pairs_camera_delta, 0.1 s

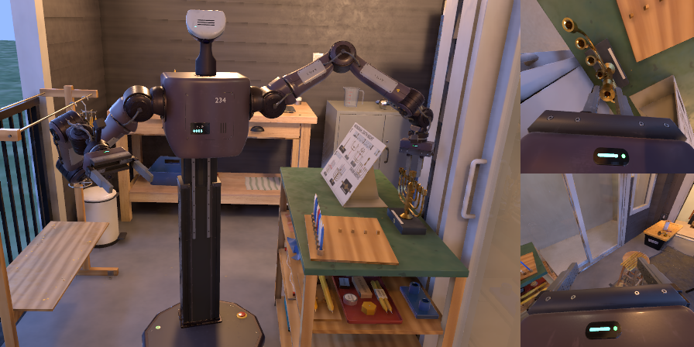R -327 21 1132, 72 54 -44, -62 21 -76, 110. L 561 -3 1660, -2 95 31, -84 -18 51, 27. Base. Camera 725, 4 -94 -33

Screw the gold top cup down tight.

R: position x=+0 y=+0 z=+0 | L: position x=-1 y=-1 z=-1 rotation rx=+0.0 ry=-0.2 rz=+0.0 grip=-6 | base forward=+0 left=+0 turn_left=+0.0
